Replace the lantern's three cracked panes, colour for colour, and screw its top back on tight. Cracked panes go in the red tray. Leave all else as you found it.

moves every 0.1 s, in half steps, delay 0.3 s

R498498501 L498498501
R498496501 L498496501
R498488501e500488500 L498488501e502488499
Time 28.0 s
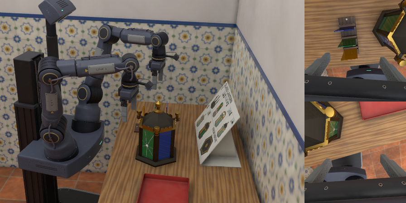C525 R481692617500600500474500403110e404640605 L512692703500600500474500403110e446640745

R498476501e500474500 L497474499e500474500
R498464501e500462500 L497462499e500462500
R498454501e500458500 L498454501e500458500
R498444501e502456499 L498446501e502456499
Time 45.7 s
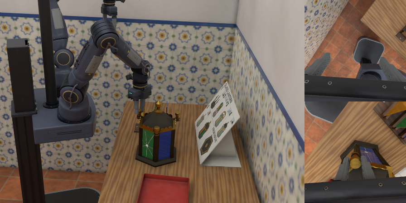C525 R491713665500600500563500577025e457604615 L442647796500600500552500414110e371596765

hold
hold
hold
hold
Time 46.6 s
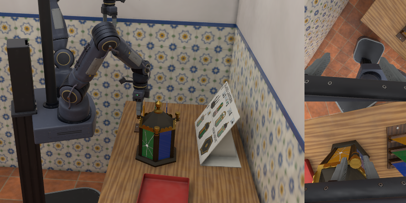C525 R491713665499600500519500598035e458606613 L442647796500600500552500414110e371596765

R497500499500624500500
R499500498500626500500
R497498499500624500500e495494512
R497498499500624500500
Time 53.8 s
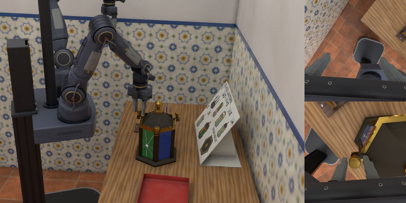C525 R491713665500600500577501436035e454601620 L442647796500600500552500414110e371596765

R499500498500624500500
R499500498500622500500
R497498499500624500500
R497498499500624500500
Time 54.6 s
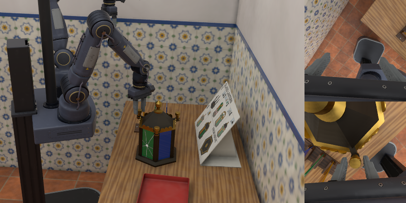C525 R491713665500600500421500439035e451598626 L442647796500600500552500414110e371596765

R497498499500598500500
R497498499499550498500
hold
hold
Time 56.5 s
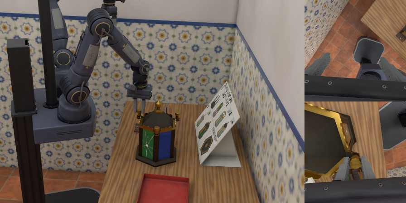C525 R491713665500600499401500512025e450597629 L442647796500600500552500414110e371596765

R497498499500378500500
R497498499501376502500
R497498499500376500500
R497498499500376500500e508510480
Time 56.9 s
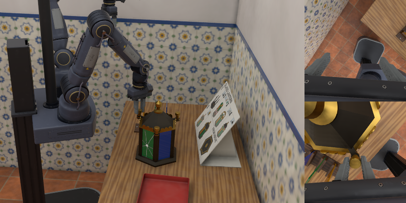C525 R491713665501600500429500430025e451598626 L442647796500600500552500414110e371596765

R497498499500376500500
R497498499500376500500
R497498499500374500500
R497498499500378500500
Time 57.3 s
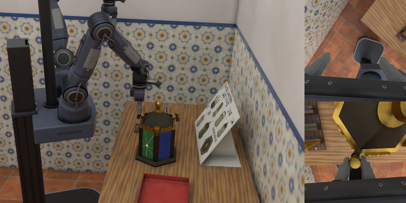C525 R491713665500600500511500401025e452600623 L442647796500600500552500414110e371596765

R497498499500376500500
R497498499500376500500
R499498498500378500500
R499498498500376500500
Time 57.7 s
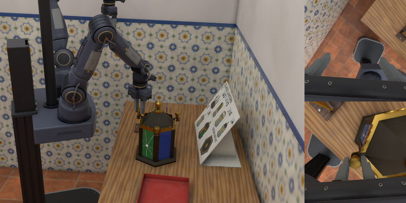C525 R491713665500600501584500446025e454601620 L442647796500600500552500414110e371596765

R499498498500374500500
R499498498500376500500e510512480
R499498498500376500500
R497500499500378500500
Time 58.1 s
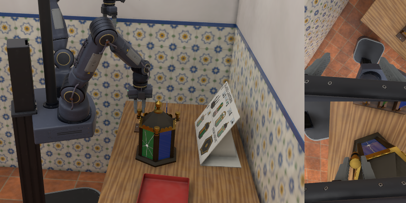C525 R491713665499600500595500532025e455603617 L442647796500600500552500414110e371596765

R497500499501404497500
R497498499502452499500
hold
hold
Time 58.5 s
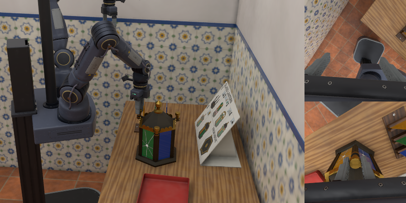C525 R491713665499600500533501594025e458606613 L442647796500600500552500414110e371596765

hold
R497486499
R497472499
R496466502499506498500
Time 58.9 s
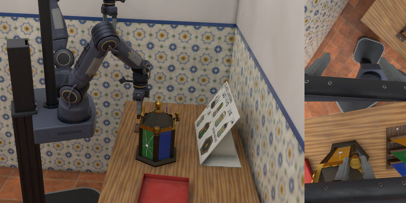C525 R491713665499600500512500599025e458606612 L442647796500600500552500414110e371596765

R496472506500516500500
R493490517500540500500
R486508527500566500500
R482520536500582500500
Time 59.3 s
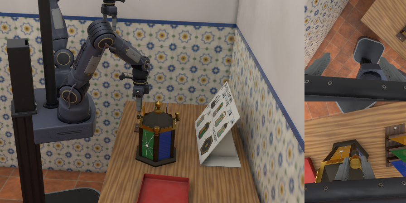C525 R490708665500600500515500599025e454604613 L442647796500600500552500414110e371596765

R483526537500588500500
R481536538500592500500
R481548538500594500500
R481564538500594500500
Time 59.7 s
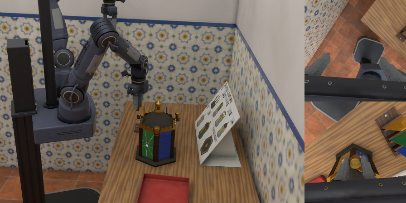C525 R488710671500600500559500580025e456604616 L442647796500600500552500414110e371596765

R482578540500594500500e563528565
R479592539500594500500e566534581
R481602538502594499500e563540601
R481606538502594499500
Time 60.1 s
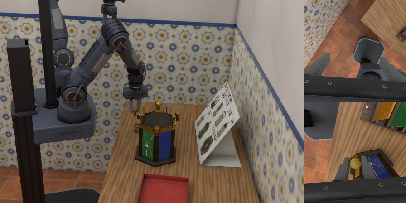C525 R485721679499600500597501526025e465606626 L442647796500600500552500414110e371596765

R484602535500586500500
R487584524499562498500
R491566513499538498500
R495544504502518499500
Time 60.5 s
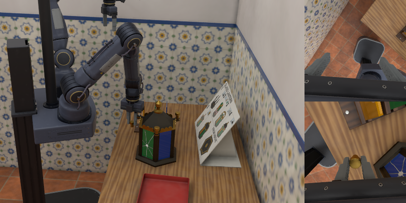C525 R481743687499600500592501461025e478615647 L442647796500600500552500414110e371596765

R497530499
R499514498
R499504498
hold
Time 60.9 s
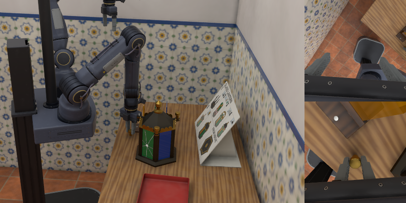C525 R479756690500600500579500439025e481622666 L442647796500600500552500414110e370596765

hold
R499500498500500500510
hold
hold
R497498499
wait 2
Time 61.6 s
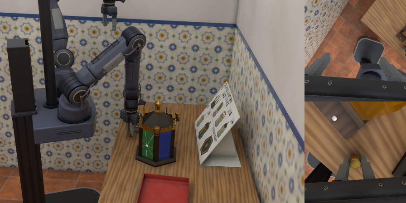C525 R480758690500600500579500439025e482624668 L442647796500600500552500414110e370596765

hold
hold
R499472498
R499442498
R499418498
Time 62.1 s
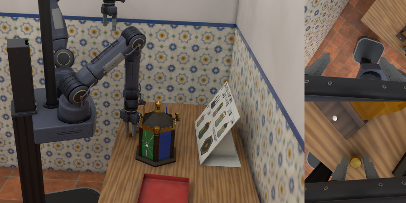C525 R479758690500600500579500439035e482624668 L442647796500600500552500414110e370596765

R499404498
R499388498
R500376496500504500500
R498374483500518500500
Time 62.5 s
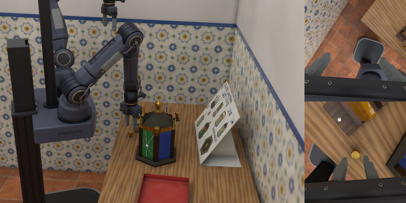C525 R479745690500600501579500439035e479617658 L442647796500600500552500414110e370596765

R500380469498536501500
R500408446498562501500
R503434429501586502503
R503464419501596502500
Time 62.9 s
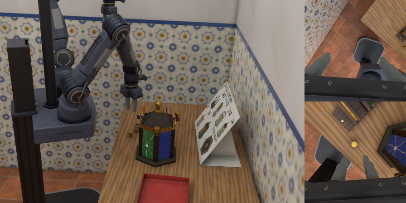C525 R480719688501600501574500433035e466604639 L442647796500600500552500414110e371596765

R504480418500598500500
R505488420498598501500
R508488420500598500500
R514488424500596500500
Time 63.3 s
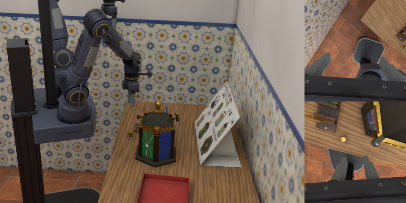C525 R481707674500600501523501403035e448597626 L442647796500600500552500414110e371596765

R519488429500594500500
R526488430498594501500
R531488431498596501503
R538488437500596500500
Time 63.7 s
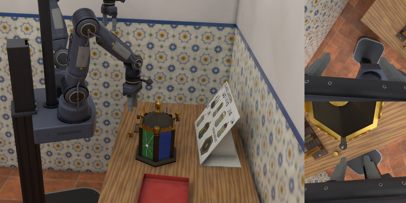C525 R483705659500600501461501408038e438596620 L442647796500600500552500414110e371596765

R543486437499598498504
R549488440497596499500
R552488443498596501500
R557488443500598500500
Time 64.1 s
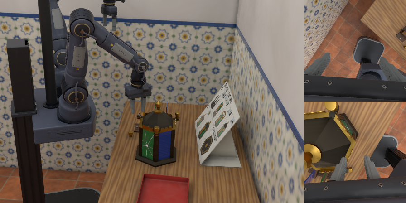C525 R491702644500600501407500463038e435595618 L442647796500600500552500414110e371596765

R557488443499596498500
R556488446499594498500
R548492452500584500503
R530512470500554500500
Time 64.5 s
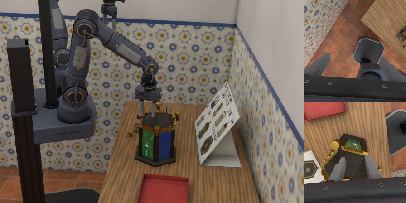C525 R502700632500600500405500532042e439596619 L442647796500600500552500414110e371596765

R514530484499526498500e529510499 L497498499
R502524495499508498500e516508497
R497508499
hold
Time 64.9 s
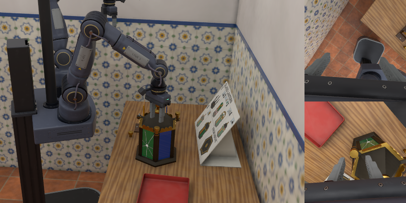C525 R511700624499600500431499573045e446598621 L442647796500600500552500414110e371596765

hold
hold
hold
hold
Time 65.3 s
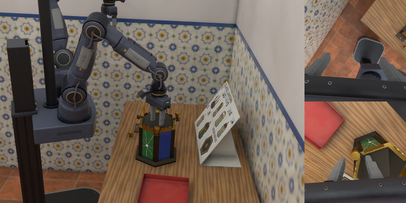C525 R512703624500600500434500575045e448599620 L442647796500600500552500414110e371596765

R498522501500500500495
R498544501
R498550501
R499540498
R497524499
hold
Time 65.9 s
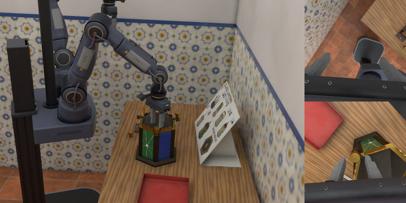C525 R512708624500600500434500575040e451600621 L442647796500600500552500414110e371596765

hold
R497498499500498500474
hold
hold
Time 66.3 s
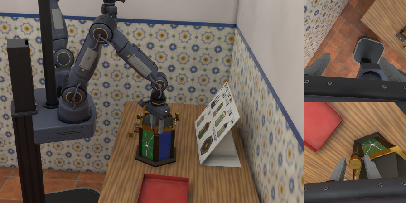C525 R512714624500600500434500575040e455601621 L442647796500600500552500414110e371596765

hold
hold
hold
hold
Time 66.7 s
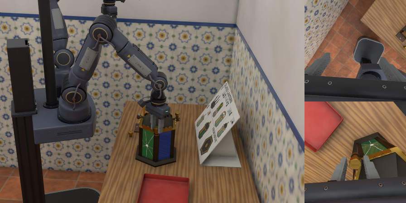C525 R512714624500600500433500574029e455601621 L442647796500600500552500414110e371596765

hold
R500498500499450498500
R500498500499400498500
R498498501500378500500
R498498501500378500500
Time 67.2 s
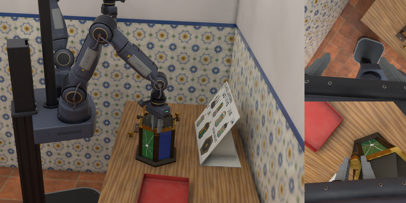C525 R512714624500600500431500573024e455601621 L442647796500600500552500414110e371596765

R498498501500376500500
R498498501502376499500
R498498501502378499500
R498498501500378500500
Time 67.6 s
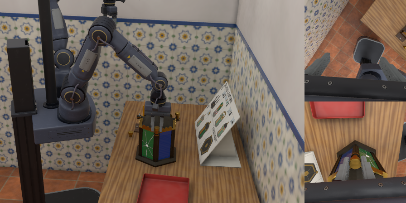C525 R512714624500600500400500493024e454602618 L442647796500600500552500414110e371596765

R498498501500376500500e496506478
R498498501500374500500
R497498499500376500500
R497498499500378500500
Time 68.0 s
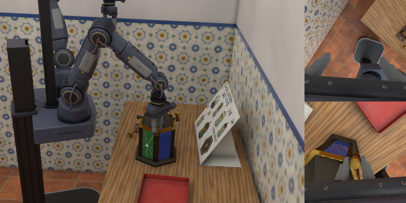C525 R512713624500600500443500418024e454603615 L442647796500600500552500414110e371596765

R497498499500376500500
R497498499500376500500
R497498499500376500500
R497498499500376500500
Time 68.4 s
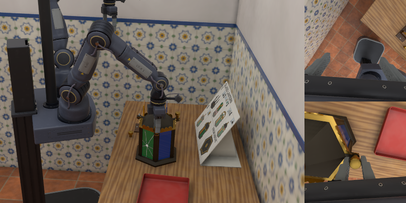C525 R512713624500600500528500404024e453604611 L442647796500600500552500414110e371596765

R497498499500374500500
R497498499500376500500
R497498499500376500500e498512479
R497498499500376500500
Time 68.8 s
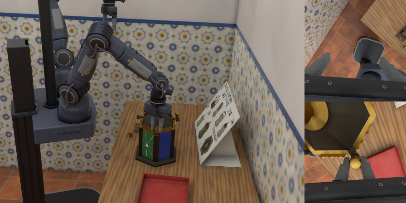C525 R512713624500600500593500462024e453605609 L442647796500600500552500414110e371596765

R499498498500378500500
R499498498500386500511
R499498498500424500500
hold
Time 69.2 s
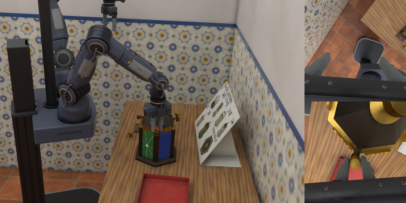C525 R512713624500600500587500549024e452607605 L442647796500600500552500414110e371596765

hold
R496500502500508500500
R496500502500550500500
R497498499500596500500
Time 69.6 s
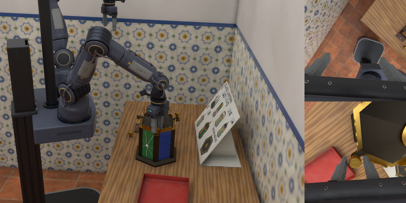C525 R512713624500600500557500582035e452608603 L442647796500600500552500414110e371596765

R498498501500618500500
R498498501500622500500
R497498499500626500500
R497498499500624500500
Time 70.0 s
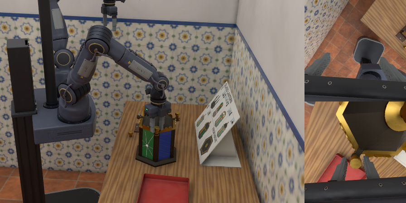C525 R512713624500600500587500548035e452607604 L442647796500600500552500414110e371596765

R498498501500624500500
R498498501500624500500
R497498499500622500500e502496508
R497498499500626500500
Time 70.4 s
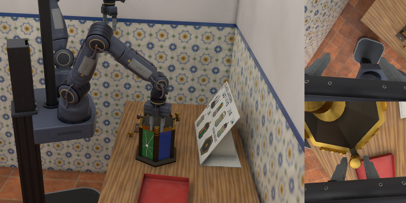C525 R512713624500600500592500461035e453606608 L442647796500600500552500414110e371596765

R497500499500622500500
R498500501500626500500
R497498499500624500500
R499498498500624500500
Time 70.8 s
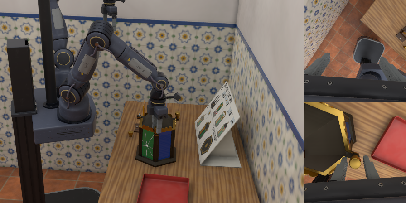C525 R512713624500600500527500404035e453604610 L442647796500600500552500414110e371596765

R499498498500622500500
R498498501500622500500
R498498501500624500500
R497498499500624500500
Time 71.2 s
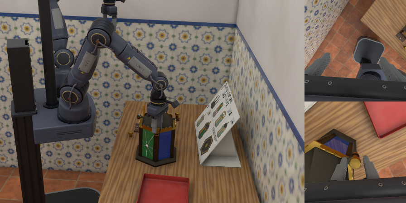C525 R512713624500600500442500419035e454603614 L442647796500600500552500414110e371596765

R497498499499624498500e501496511
R497500499499624498500
R497500499500624500500
R498498501500618500500
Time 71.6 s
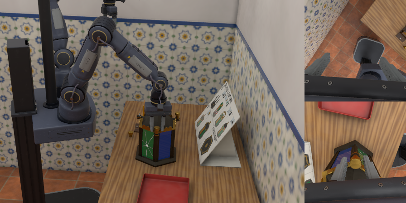C525 R512713624500600500400500495035e454602618 L442647796500600500552500414110e371596765

R498498501500576500500
hold
hold
hold
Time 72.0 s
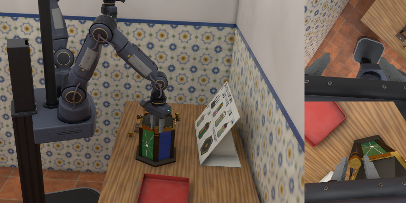C525 R512713624500600500430500571035e455601621 L442647796500600500552500414110e371596765

R497498499500500500485
hold
hold
hold
hold
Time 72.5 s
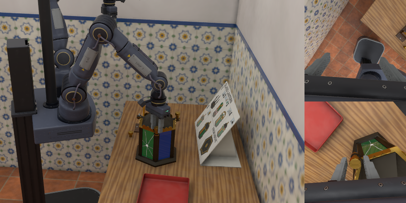C525 R512713624500600500434500575035e455601621 L442647796500600500552500414110e371596765

hold
R500500500499472498500
R500500500500424500500
R500498500500390500500
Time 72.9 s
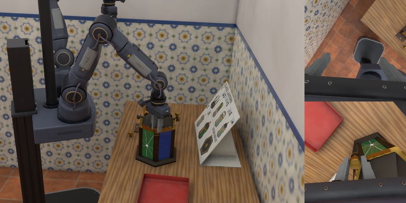C525 R512713624500600500434500575025e455601621 L442647796500600500552500414110e371596765

R498498501502378499500
R498498501502376499500
R498498501500376500500
R498498501500374500500
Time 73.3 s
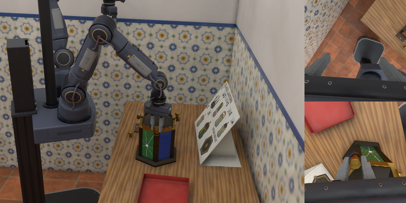C525 R512713624500600499404500528025e454601619 L442647796500600500552500414110e371596765

R498498501500378500500
R498498501500376500500e496508478
R498498501500378500500
R497498499500376500500
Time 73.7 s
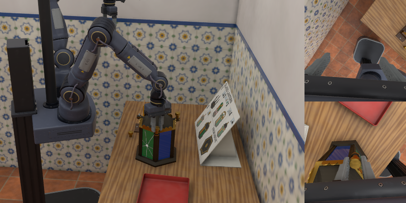C525 R512713624500600500419500441025e454602616 L442647796500600500552500414110e371596765

R497498499500376500500
R497498499500376500500
R497498499500376500500
R497498499500376500500
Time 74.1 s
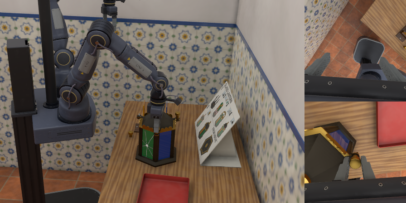C525 R512713624500600500495500400025e453604612 L442647796500600500552500414110e371596765

R497498499500376500500
R497498499500374500500
R497498499500376500500
R497498499500374500500
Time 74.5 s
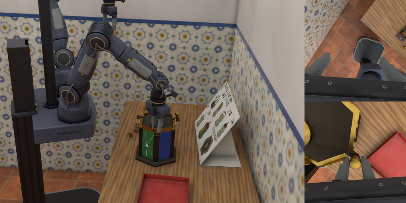C525 R512713624500600500575500434025e453605610 L442647796500600500552500414110e371596765

R497498499500378500500e498512479
R497498499500378500500
R499498498500378500500
R499498498500404500510
